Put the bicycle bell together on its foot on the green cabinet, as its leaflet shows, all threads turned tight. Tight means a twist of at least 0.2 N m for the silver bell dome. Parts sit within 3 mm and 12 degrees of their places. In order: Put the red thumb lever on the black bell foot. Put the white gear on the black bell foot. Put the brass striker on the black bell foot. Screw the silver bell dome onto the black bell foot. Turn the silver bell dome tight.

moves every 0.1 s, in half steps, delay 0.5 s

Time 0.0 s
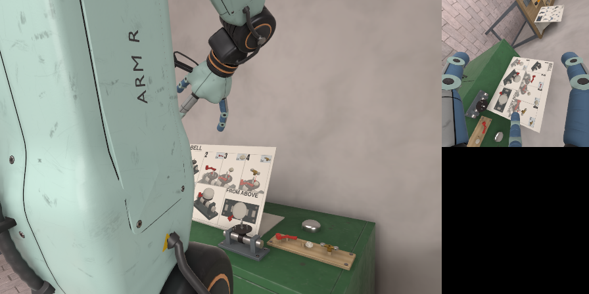C507 R483497401449558564553462576142t500418647i571541647m429541647e484446282

hold
B500501501
B500505503
B499511507
B498517511
B498522514
B498526516
B498529518
B497533521
B497535522
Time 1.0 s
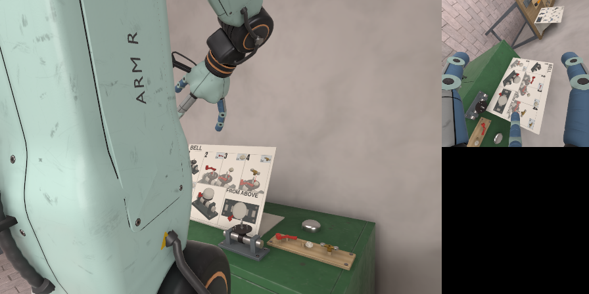C507 R480497403448558563552462577142t500418647i571541647m429541647e481446285

B497536523
B497536523
B497536523
B497534522
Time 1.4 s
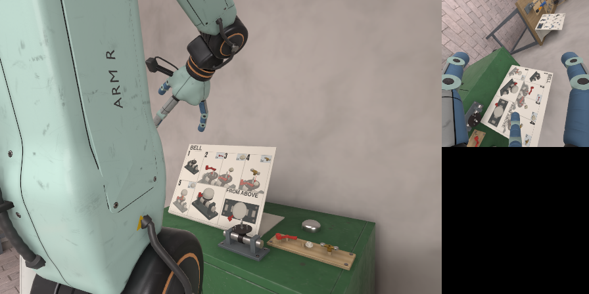C507 R469497410445558561548462579142t500418647i571541647m429541647e476446291

B497532521
B497530519
B497527517
B498522514
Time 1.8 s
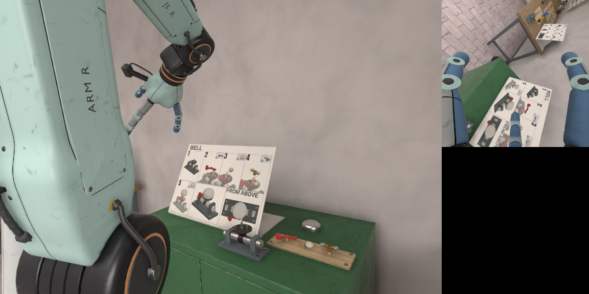C507 R451497419442558557543462582142t500418647i571541647m429541647e466446301

B499517511
B499512508
B500506504
hold
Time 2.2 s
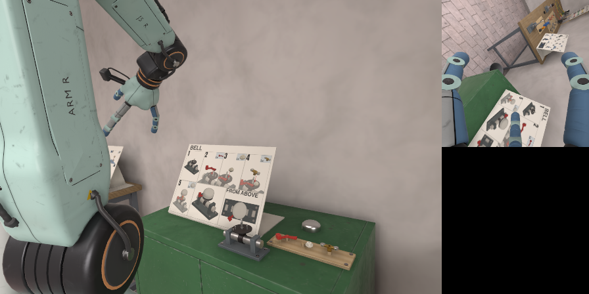C507 R431497428438558553537462585142t500418647i571541647m429541647e454446312

hold
hold
hold
hold
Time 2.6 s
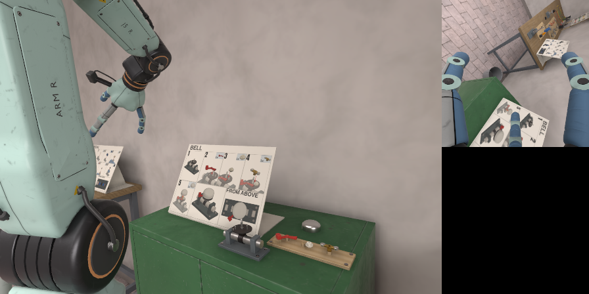C507 R423497431436558551534462586142t500418647i571541647m429541647e451446315

hold
hold
hold
hold
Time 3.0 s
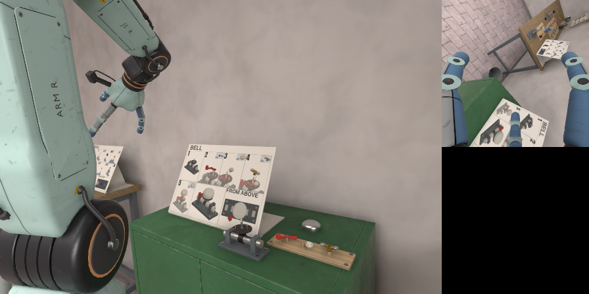C507 R423497431436558551534462586142t500418647i571541647m429541647e450446315

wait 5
R513504498495506503500t500511500i491495500m509495500
R529508497487512506500t500512500i490494500m510494500
R551514497477522509500t500511499i491495499m509495499
R569520494467532508500t500507499i491495499m509495499
R579522492464538501500t500506500i490495500m510495500
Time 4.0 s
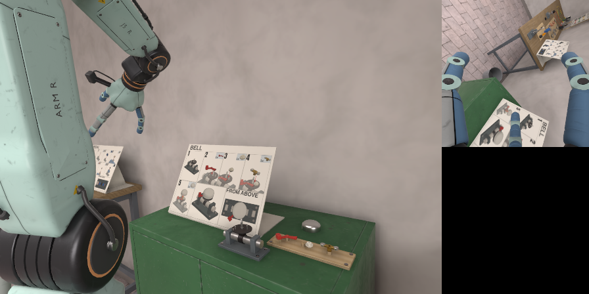C507 R423497431436558551534462586142t500418647i571541647m429541647e450446315

R581522491464542491500t500505500i489494500m511494500
R580524489464548483500t500506500i489494500m511494500
R580526489467552477500t500507500i490494500m510494500
R580528489471552476500t500508500i490494500m510494500
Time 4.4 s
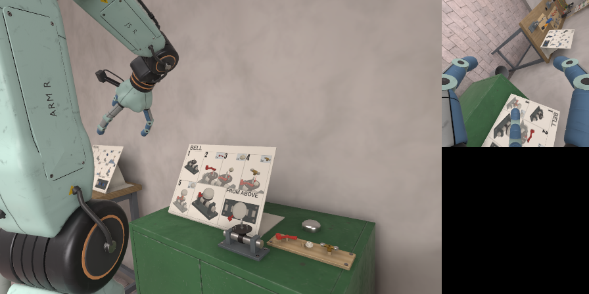C507 R431500430439561551546475585122t500431647i560534647m440534647e448446316

R580528489476552475500t500508500i490494496m510494496
R578530490482554474500t500509500i490494492m510494492
R577532488485556471500t500509500i489493487m511493487
R576534487491556472500t500511497i490494490m510494490
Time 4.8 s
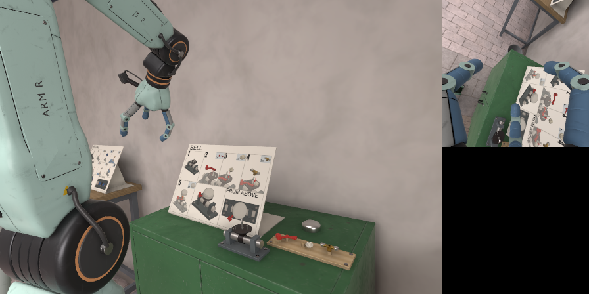C507 R449505428460578549571492570097t500439646i547527647m453527647e446446316

R575536489496556473500t500512492i490494494m510494494
R574538491502554479500t500512489i491495498m509495498
R573538489505550487500t500512489i495497499m505497499
R574540488509550496500t500510494i496498500m504498500
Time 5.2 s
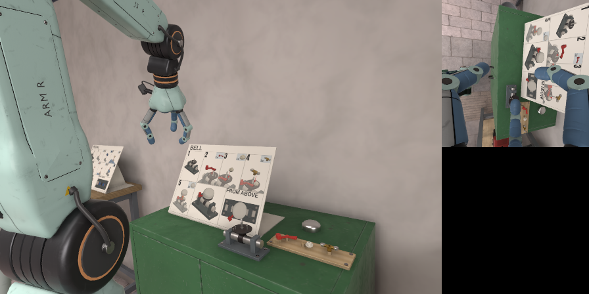C507 R467512425494590544591487539069t500449647i533519641m467520641e447446315

R577542488514548503500t500507497i498499500m502499500
R575546489516546509500t500505499
R575548489517546515500t500505500
R574550491519546516500t500497501i499499499m501499499
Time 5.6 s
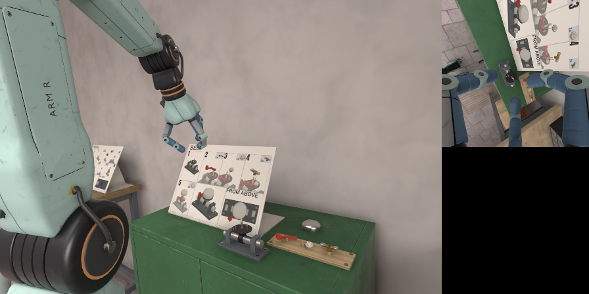C507 R484520422525589538596473500041t500465637i522512633m478512633e448446316

R575552489520548518500t500503500i499500500m501500500
R572556492520550518500
R569560494521552520500
R564562497521550520500
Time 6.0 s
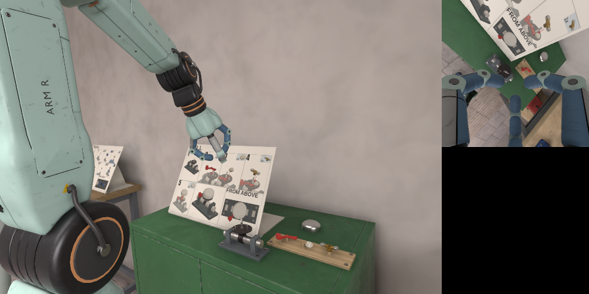C507 R501529419534587536591479464031t500474632i519511633m481511633e446445322

R560564500518552522500
R556568503507556532500i501500500m499500500
R552570508496558539500
R543572514482558544500
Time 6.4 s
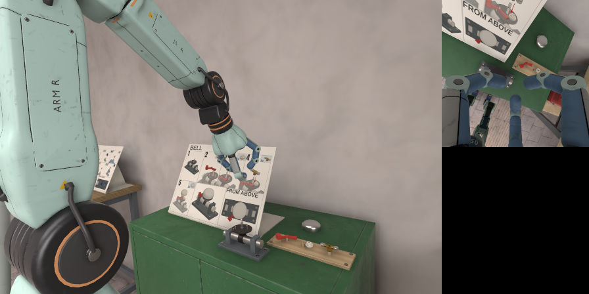C507 R516541417534587536573499432028t500477633i519511633m481511633e448445333

R537574518474558547500
R528576522473560543500
R518572522477558533500
R507556517484544519500
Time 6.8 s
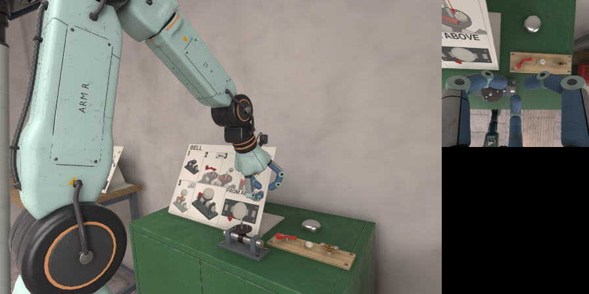C507 R529555417529591530539518409028t500478633i519511633m481511633e459447347

R502536513495528506500
R497518507500514500500
R498506501500506500500
R500500500
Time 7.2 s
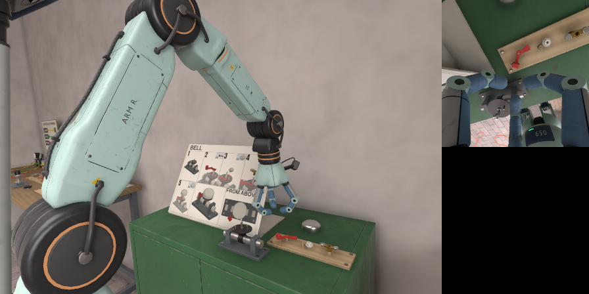C507 R535571421505600505491506401028t500478633i519511633m481511633e479457366

hold
hold
R502506499
R504514495500498500500
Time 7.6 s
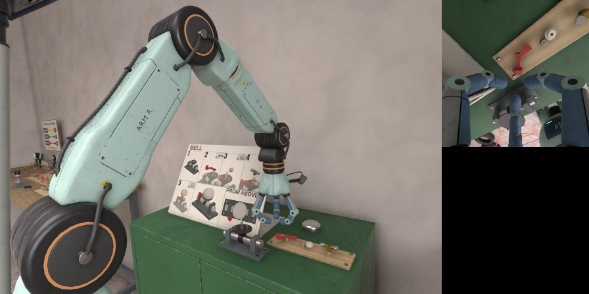C507 R536578423500600500472500404028t500478633i519511633m481511633e486464374

R504526495
R504534495
R503540498
R502540499
R500530500502500499500
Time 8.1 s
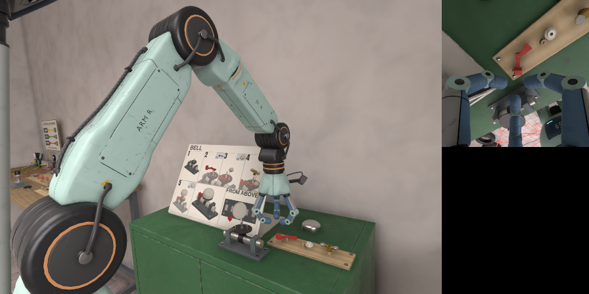C507 R536578423500600500472500404028t500478633i519511633m481511633e487465374

R499520498t500505500i496498500m504498500
R500508500
R500502500i496497500m504497500
Rt500504500i496497500m504497500
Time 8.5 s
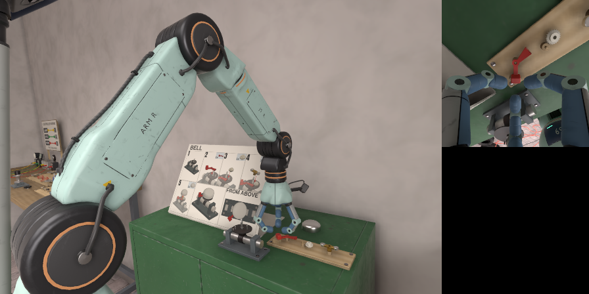C507 R537585422500600500473500404028t500478633i519511633m481511633e489467376

Ri496497500m504497500
Rt500498500i500500499m505498500
Rm505498500
Rm505498500
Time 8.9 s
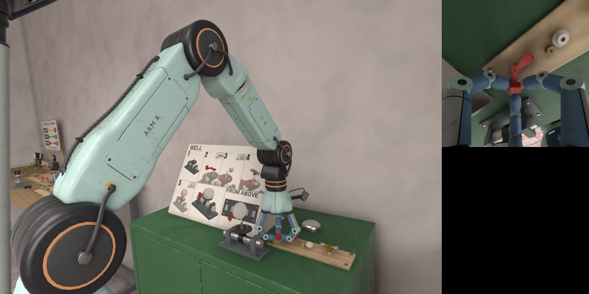C507 R537590422500600500473500404022t500482633i517510633m483510633e491469377

Rm505497500
Rt500501499m501499499
R500498500t500503499i497498499m503498497
R501488502t500504498i496498498m504498496
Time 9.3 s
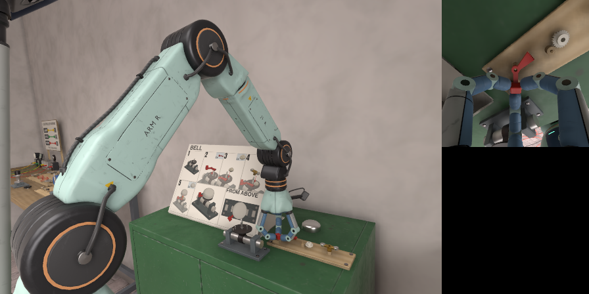C507 R537590422500600500473500404016t500484633i515508633m488507633e491469377

R500472500
R489446498500498500500t500504498i495497497m504498497
R471428496m504497497
R440422490500496500500
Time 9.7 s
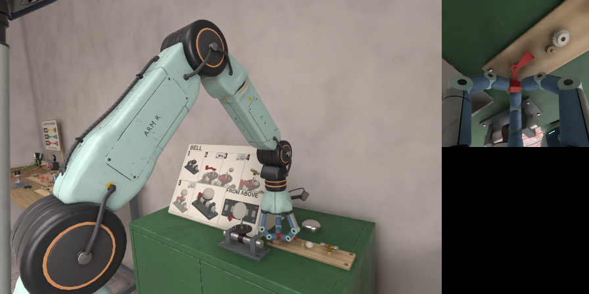C507 R537590422500600500473500404015t500482633i515509632m491505633e491469377

R412430485i494496497m505497497
R391446483498496501500t500505497i493496495m506497496
R383466481t500506497i492495495m506496496
R394488483499498503500t500506496i492495494m507496495
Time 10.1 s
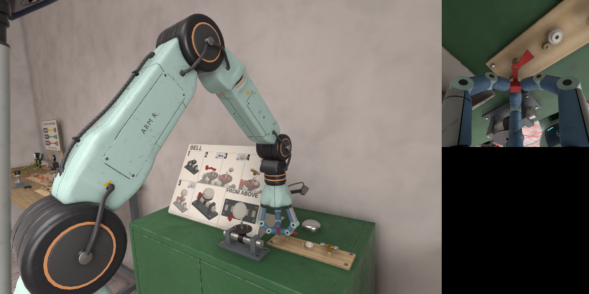C507 R536584422500600500473501404012t500483632i514508632m492505632e488466375

R413502487499498503500
R444512492
R475514495t500505497i493496495m505497496
R492514498t500504497i494496496m504497497
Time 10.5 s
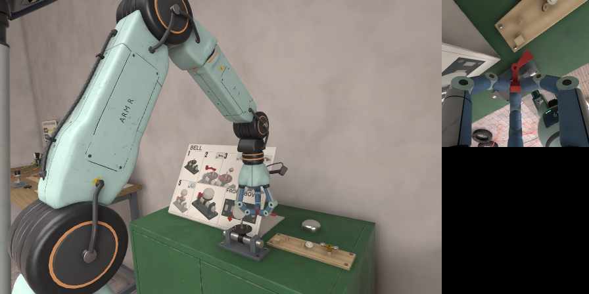C507 R518569419501600500476501403012t500483632i514508632m493505632e474455365

R498512501
hold
hold
hold
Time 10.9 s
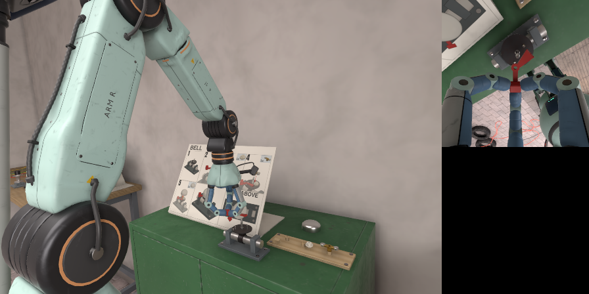C507 R500568416501600500477500403012t500484632i514508632m493505632e465451359

R500500500501500497500
R499506498502500492500
R499510498502498489500
R499510498502498492500m503498498
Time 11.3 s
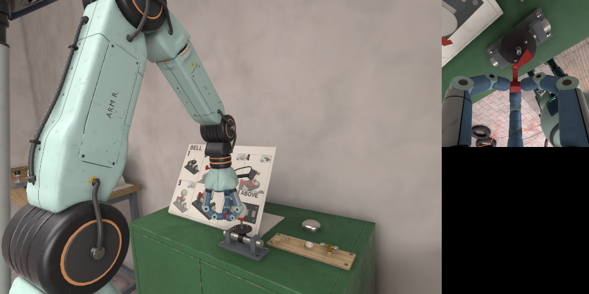C507 R499571416500600500477500403012t500483632i514508632m492504632e466451360

R498510501
R500512500
R500512500
R500512500
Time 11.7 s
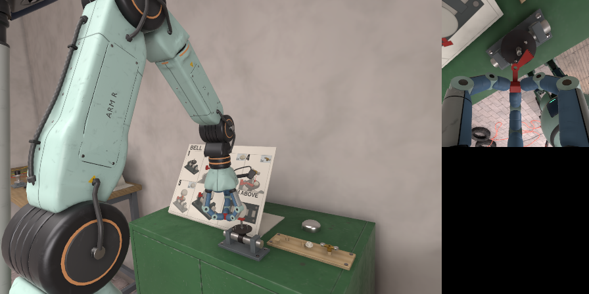C507 R499571416503600500477501403012t500483632i514508632m492504632e465451360

R500512500
R500510500
R500508500
R500508500
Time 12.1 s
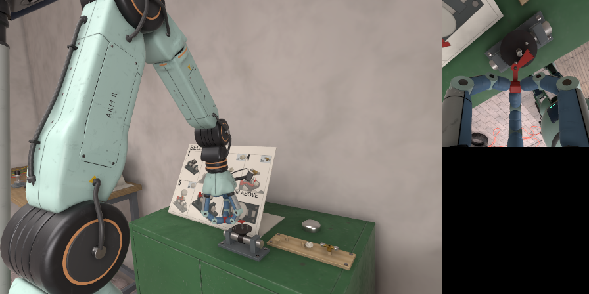C507 R499573416506600501478503403012t500483632i514508632m492504632e465451361

R500508500
R500506500
R500506500
R500506500
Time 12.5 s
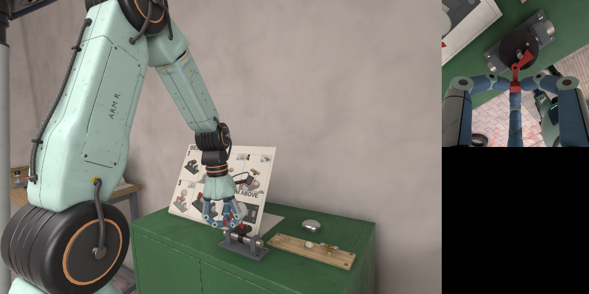C507 R499576416506600501478502403012t500483632i514508632m492504632e466452362

R500506500
R500504500
R500504500
hold
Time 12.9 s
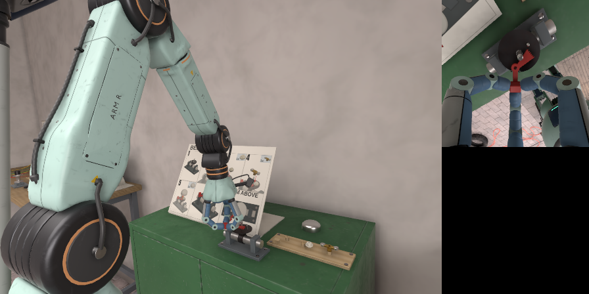C507 R499577416506600501478502403012t500483632i514508632m492504632e467452363

hold
hold
Rt500502499i497498498m501499500
Rt500500499i499500500m501500500
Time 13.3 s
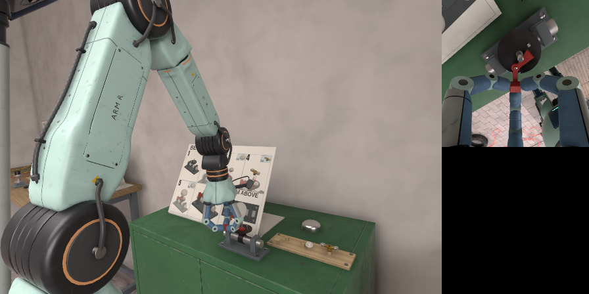C507 R499579416506600501478502403012t500483632i514508632m492504632e467453364

Rt500498500i502501500m498501500
Rt500496500i504502500m496502500
Rt500492500i507504500m488507500
Rt500495500i505503500
R499500498t500498500i502501500
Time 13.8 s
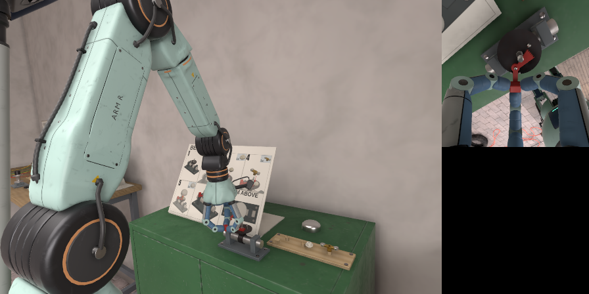C507 R499579416506600501478503403012t500483632i514508632m492504632e467453364

R497500499
R497494499
R497486499
R499472498
